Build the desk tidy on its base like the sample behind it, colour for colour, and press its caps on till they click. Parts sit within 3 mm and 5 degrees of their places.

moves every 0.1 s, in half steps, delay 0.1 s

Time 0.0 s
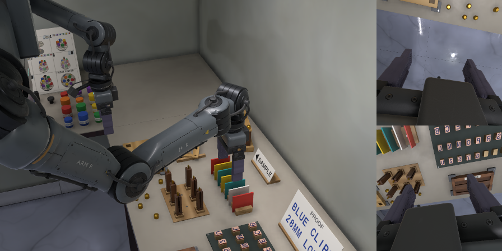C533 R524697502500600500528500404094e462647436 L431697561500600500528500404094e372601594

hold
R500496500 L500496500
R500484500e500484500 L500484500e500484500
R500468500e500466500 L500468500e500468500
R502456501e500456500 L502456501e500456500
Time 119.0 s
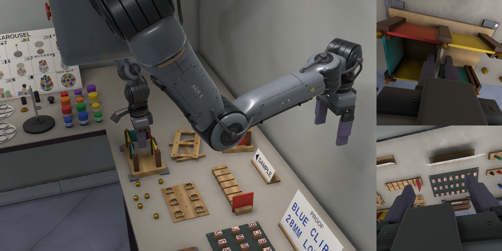C533 R589670502500600500528500404094e513630456 L452743599500600500528500404018e415608611

hold
L500478500
L505456496
L522444484
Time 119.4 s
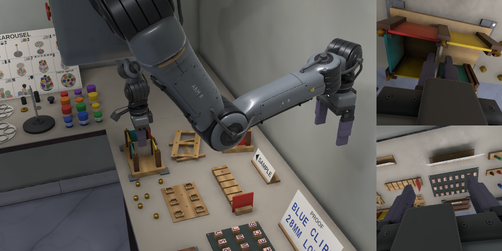C533 R589670502500600500528500404094e513630456 L452740599500600500528500404018e414607612

L541446463
L562466446
L576490436
L579502429
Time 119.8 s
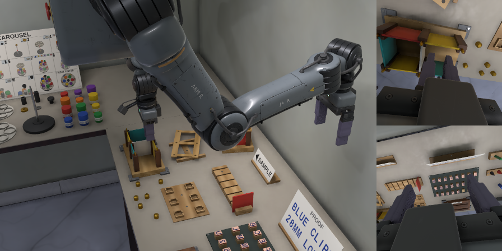C533 R589670502500600500528500404094e513630456 L465731588500600500528500404018e416606613

L579506429
L579506432
L579506432
L581506430
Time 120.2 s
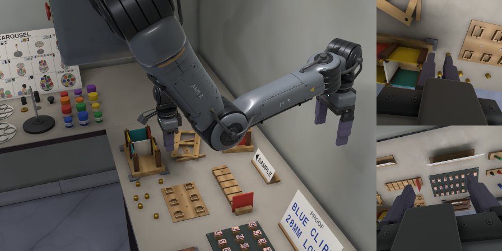C533 R589670502500600500528500404094e513630456 L481732575500600500528500404018e422616606

L579506432e558550453
L579506432
L579504432
L578506430
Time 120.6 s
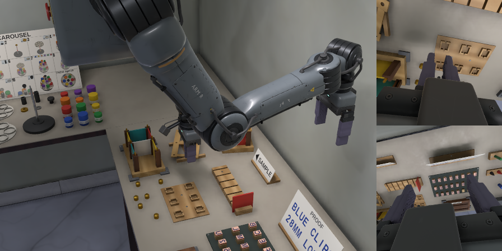C533 R589670502500600500528500404094e513630456 L501734558500600500528500404018e438630592

L579506432
L579504432
L579504432
L579506432
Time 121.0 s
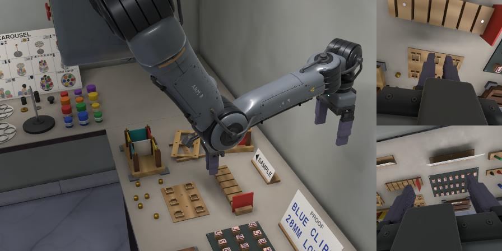C533 R589670502500600500528500404094e513630456 L516735545500600500528500404018e449635582

L579506432
L574510435
L564516443e578490443
L541524463e559488459
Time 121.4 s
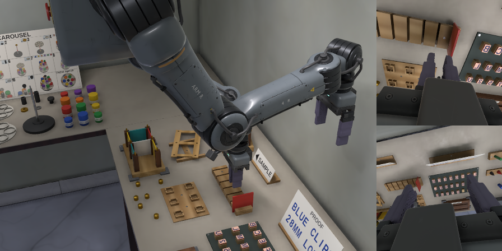C533 R589670502500600500528500404094e513630456 L533737531500600500528500404018e466637568

L521526485
L504518498
hold
L500500500
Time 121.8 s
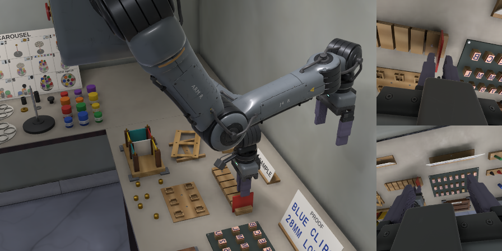C533 R589670502500600500528500404094e513630456 L537741527500600500528500404018e475635561

hold
L500502500
L500510500500502500500
L500518500
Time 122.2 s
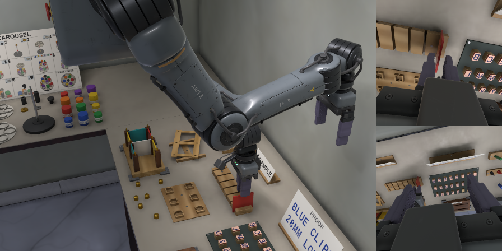C533 R589670502500600500528500404094e513630456 L537742527500600500528500404018e475635561

L498524499
L501524498
L500518500
L500512500
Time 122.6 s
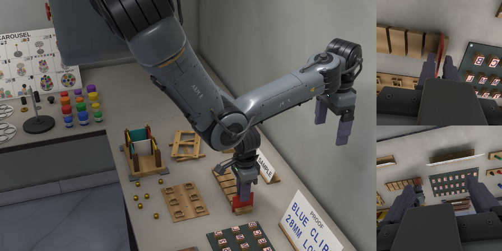C533 R589670502500600500528500404094e513630456 L537747527500600500527500404018e478634558

hold
hold
hold
L499500502500500500482
hold
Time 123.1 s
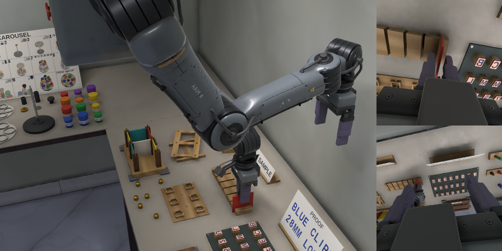C533 R589670502500600500528500404094e513630456 L537748527500600500527500404018e479634557

L500502500
hold
hold
hold
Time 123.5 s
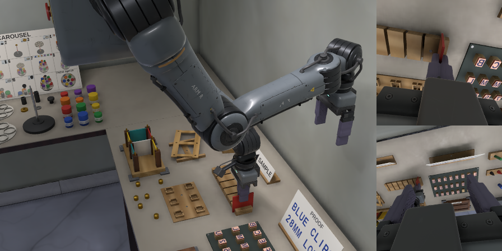C533 R589670502500600500528500404094e513630456 L537748527500600500527500404003e479634557

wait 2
L500478500
L499456502
L488438506
L475430517
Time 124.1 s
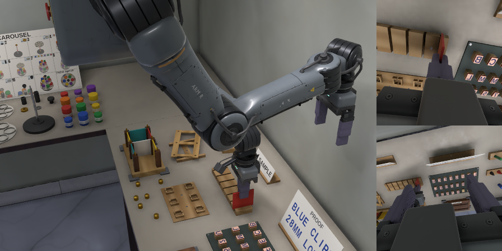C533 R589670502500600500528500404094e513630456 L537743527500600500527500404003e476635561

L449446537
L424468554
L409480560e416500565
L408482562
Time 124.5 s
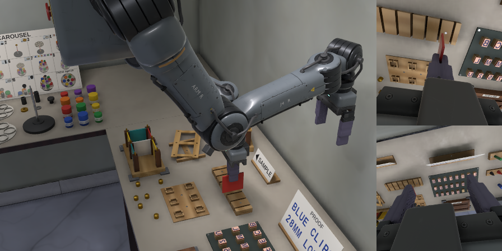C533 R589670502500600500528500404094e513630456 L527731534500600500527500404003e460637572

L413482563
L409484560
L408484562
L410484563
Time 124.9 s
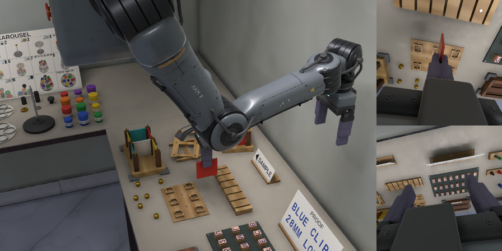C533 R589670502500600500528500404094e513630456 L504727549500600500527500404003e436632589

L411482561
L411482559e437442563
L412482560500498500500e444434563
L413482563
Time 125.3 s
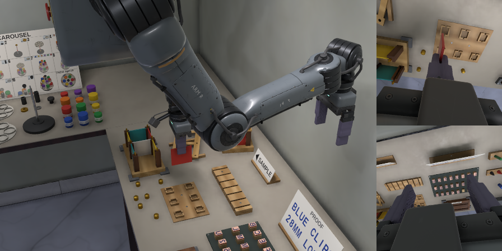C533 R589670502500600500528500404094e513630456 L487723561500600500527500404003e425623599

L411482561
L413484558
L422496552
L435508545
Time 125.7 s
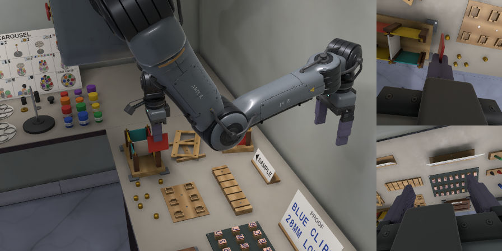C533 R589670502500600500528500404094e513630456 L467719574500600500528500404003e414606612

L461518526
L486522509
L500516500
hold
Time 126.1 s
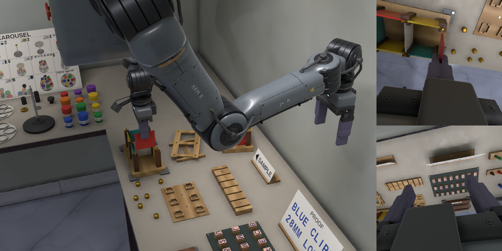C533 R589670502500600500528500404094e513630456 L458722580500600500528500404003e411600614

L500500500
hold
hold
L500502500
L499506502
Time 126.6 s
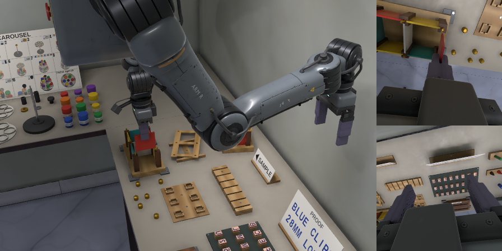C533 R589670502500600500528500404094e513630456 L458723580500600500528500404003e411601614

L500510500
L500510500
L500510500
L500512500
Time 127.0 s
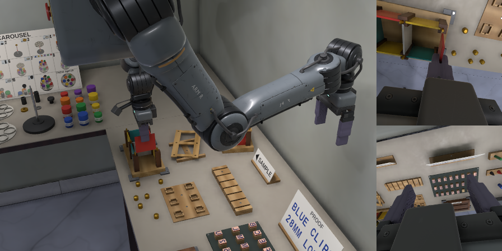C533 R589670502500600500528500404094e513630456 L458725580500600500528500404003e411602613

L498512499
L498510499
L500510500
L502510501
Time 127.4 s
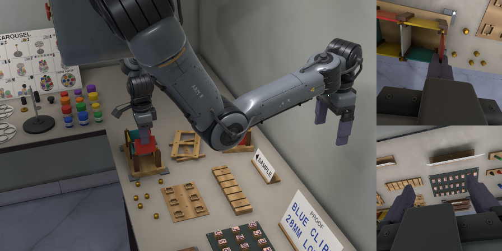C533 R589670502500600500528500404094e513630456 L458727580500600500528500404003e411604612

L500506500
hold
L500500500
hold
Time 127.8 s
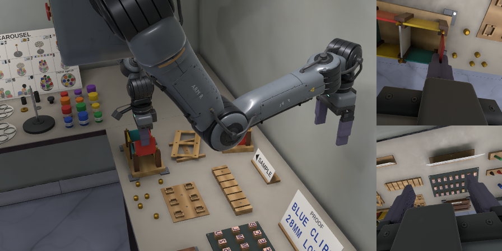C533 R589670502500600500528500404094e513630456 L458729580500600500528500404003e411605611

L500504500
L500522500
L500544500
L500560500
L500562500
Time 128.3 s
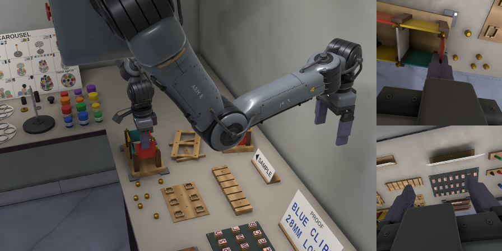C533 R589670502500600500528500404094e513630456 L458734580500600500528500404003e411608609

L501542498
L500520500502500501515
hold
L500502500
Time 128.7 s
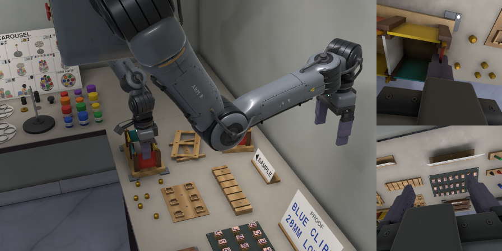C533 R589670502500600500528500404094e513630456 L458743580500600500528500404003e413615604

hold
hold
hold
hold
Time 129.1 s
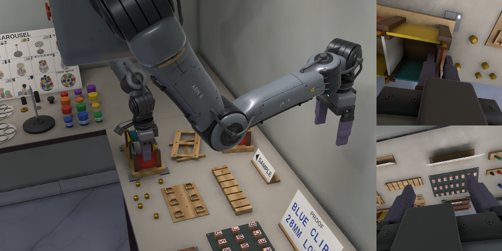C533 R589670502500600500528500404094e513630456 L458744580500600500528500404018e413615604

hold
L502476504500500500508
L509450509500502500500
L523438526500508500500
L538442543500512500500
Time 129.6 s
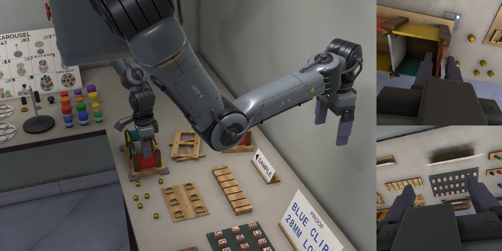C533 R589670502500600500528500404094e513630456 L458738581500600500528501404026e412611606

L557472561500516500500
L567510571499520502500e549512511
L570536573499522502500
L569546572500520500500
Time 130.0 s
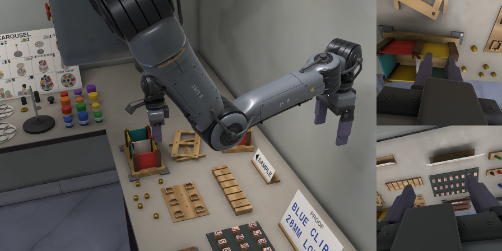C533 R589670502500600500528500404094e513630456 L469733593499600500516500401026e419609612

L565550570500520500500
L565550570500520500500
L565552570500520500500
L557554564500518500500
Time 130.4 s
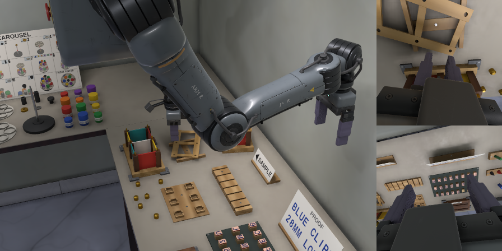C533 R589670502500600500528500404094e513630456 L484743609499600500500500400026e434617608

L538548543501512498500
L518538523
L500524510
L499508504502500501500
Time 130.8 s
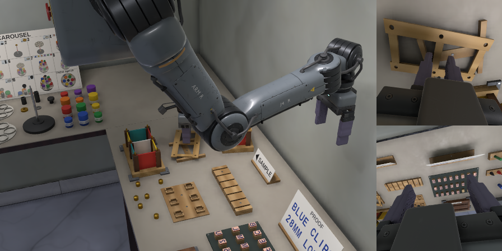C533 R589670502500600500528500404094e513630456 L493754619500600499491499400026e452624601

hold
hold
L497506500
L497512500
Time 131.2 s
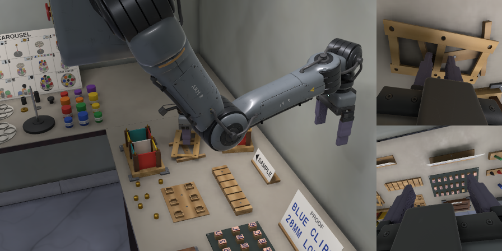C533 R589670502500600500528500404094e513630456 L493755619500600500491500400026e454625599

L500514500
L500510500
hold
L498502499
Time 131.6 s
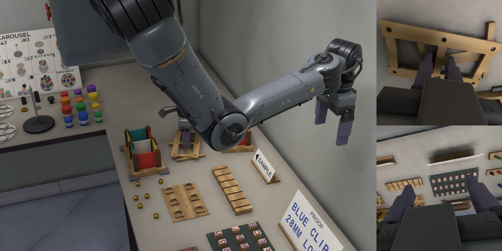C533 R589670502500600500528500404094e513630456 L493757619500600500491500400026e456626597

L500502500500500500474
hold
hold
L500500500
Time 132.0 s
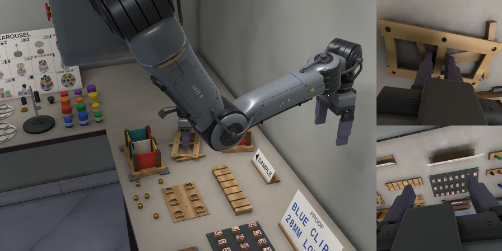C533 R589670502500600500528500404094e513630456 L493757619500600500491500400021e457626597

hold
hold
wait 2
L498480499
L492458497500498500500
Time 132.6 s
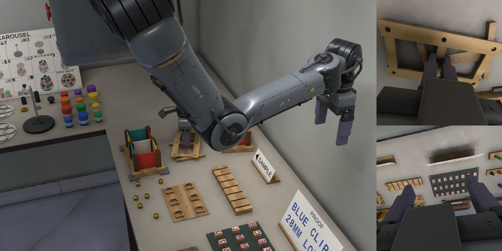C533 R589670502500600500528500404094e513630456 L493757619500600500491500400013e457626597

L473438493500494500500
L460428481500490500500
L447420474500486500500
L440420471498484499500e416434551
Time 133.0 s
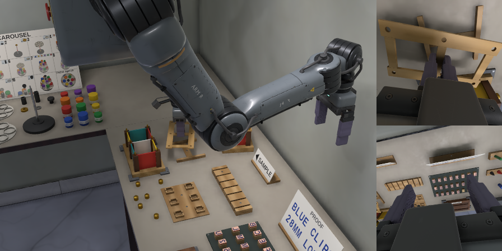C533 R589670502500600500528500404094e513630456 L487743616500600501496501400013e439619607

L430434467497482500500
L421456462497480500500
L411476455498476499500
L405490453500474500500
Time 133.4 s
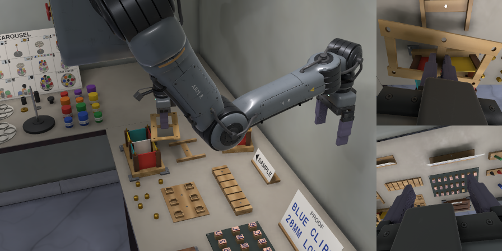C533 R589670502500600500528500404094e513630456 L471730608500600500511500401013e422605616

L412504458500476500500
L427514464500480500500
L454520479500488500500
L481524489
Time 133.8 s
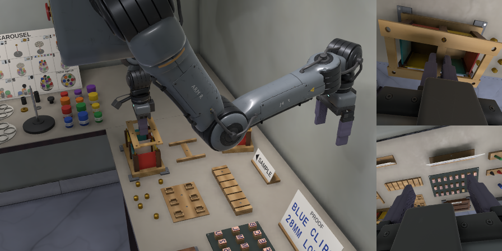C533 R589670502500600500528500404094e513630456 L453731600500600500527500404013e412599616

L497518498
hold
L499500502
hold
hold
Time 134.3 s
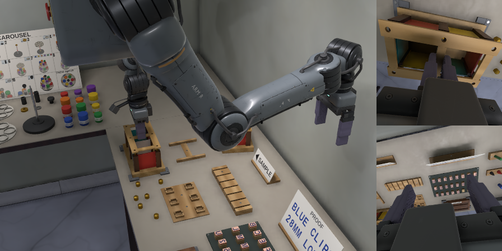C533 R589670502500600500528500404094e513630456 L452734599500600500528500404013e411601614

L500502500
L499506502
L500508500
L500508500
L500510500
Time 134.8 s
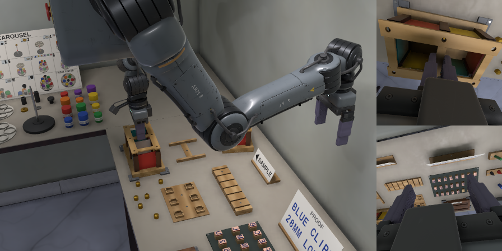C533 R589670502500600500528500404094e513630456 L452736599500600500528500404013e411603613

L500510500
L501510498
L500510500500500500513
L500506500
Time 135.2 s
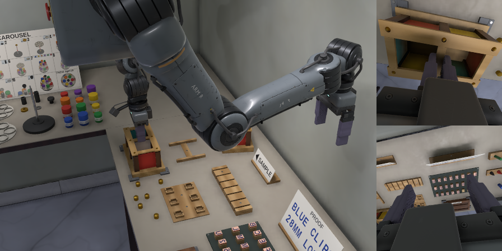C533 R589670502500600500528500404094e513630456 L452738599500600500528500404013e411604612

L500502500
hold
hold
hold
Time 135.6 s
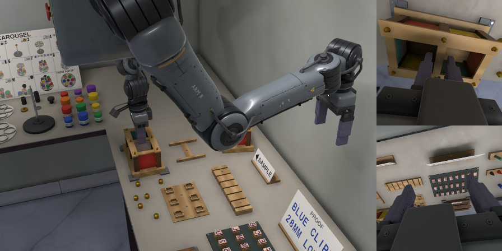C533 R589670502500600500528500404094e513630456 L452738599500600500528500404026e412605612

L502484497500500500504
L507468487
L517464466
L530472438
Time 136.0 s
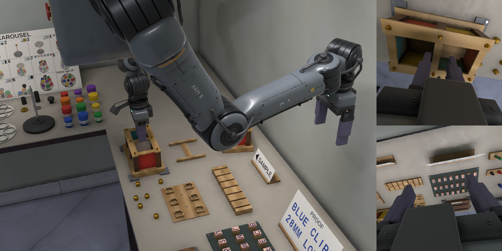C533 R589670502500600500528500404094e513630456 L454733596500600500528500404030e411602613

L540482421
L544490416
L543500417e514544471
L539512422e517548466
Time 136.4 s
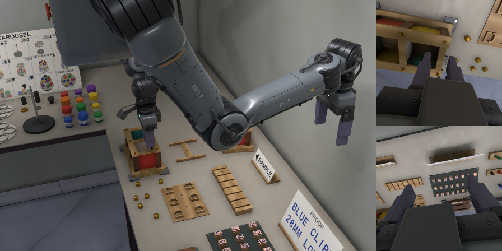C533 R589670502500600500528500404094e513630456 L462730580500600500528500404030e412607610

L532542442e520556455
L521572458e525560449
L513586468e530556448
L513584475
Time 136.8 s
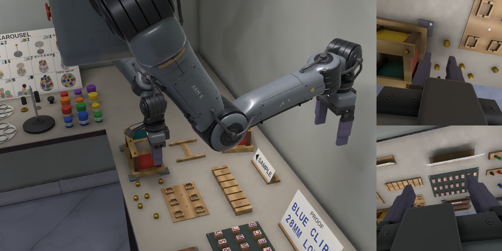C533 R589670502500600500528500404094e513630456 L469744567500600500528500404030e418622598

L509566484
L504542491
L501520498
hold
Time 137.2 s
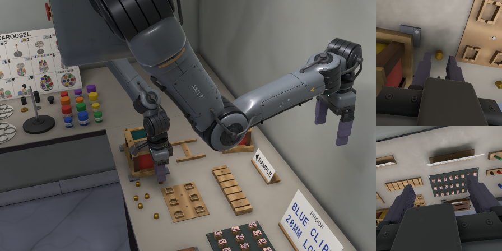C533 R589670502500600500528500404094e513630456 L470754565500600500528500404030e423628592

hold
hold
hold
L500516500
L500528500500498500500
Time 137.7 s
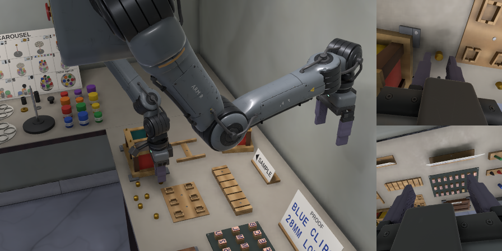C533 R589670502500600500528500404094e513630456 L470755565500600500528500404030e423628591

L501524498
L500514500
hold
hold
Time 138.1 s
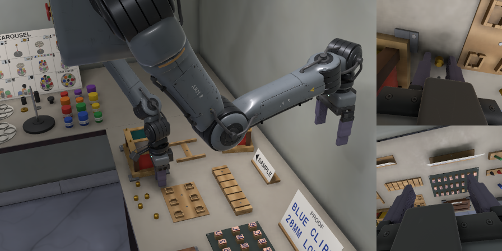C533 R589670502500600500528500404094e513630456 L470760565500600500528500404030e425630588

L500500500500500500470
L500500500
hold
hold
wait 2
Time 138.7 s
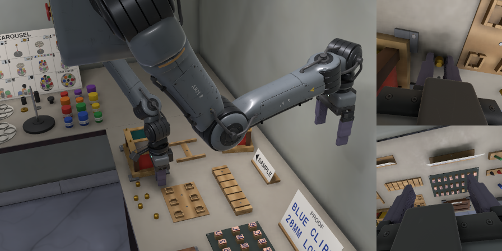C533 R589670502500600500528500404094e513630456 L470760565500600500528500404016e425630588

hold
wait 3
L498480503
L494456508
L489432519
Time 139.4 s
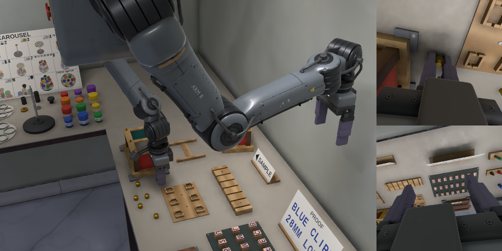C533 R589670502500600500528500404094e513630456 L470758565500600500529500404015e424629589

L485414524
L482404529e464438563
L480408535e471432563
L471430550e476434557
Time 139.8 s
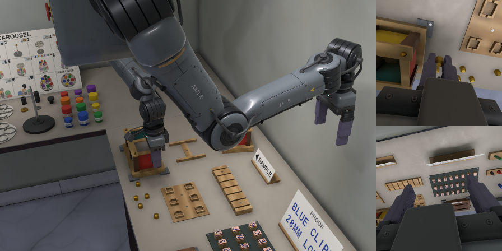C533 R589670502500600500528500404094e513630456 L467740570500600500529500404015e416619601

L459454564e481436550
L451478578
L448492586
L445498589
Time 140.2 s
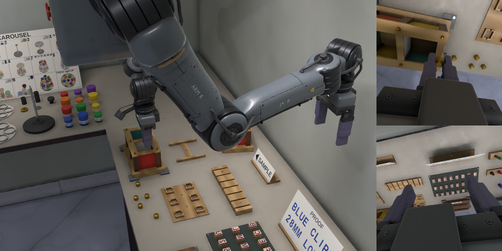C533 R589670502500600500528500404094e513630456 L458729583500600500528500404015e411604612

L444498588
L444498588
L445500586
L452508576
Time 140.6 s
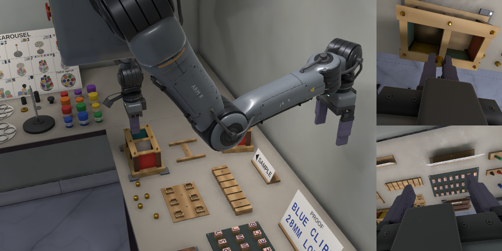C533 R589670502500600500528500404094e513630456 L446729602500600500529500404015e410593618

L463518562
L477522535
L492522511
L500514500
